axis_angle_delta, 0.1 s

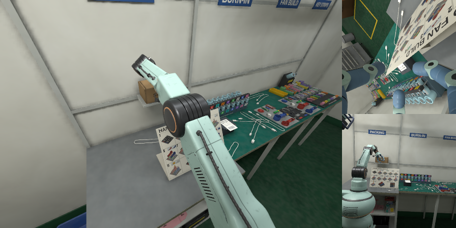R 543 -145 370, -36 -58 -73, 89 1 -45, 44, tips 0 -30 146, 26 15 146, -26 15 146. Base. Camera 51 169 731, 71 -38 -59, -47 -88 0

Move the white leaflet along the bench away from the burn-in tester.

position: 0.2 -0.1 -0.7; gripper: 4.5; thumb: 0.0 0.0 0.0; index: 0.0 0.0 0.0; middle: 0.0 0.0 0.0
base: 0.0 0.0 0.0
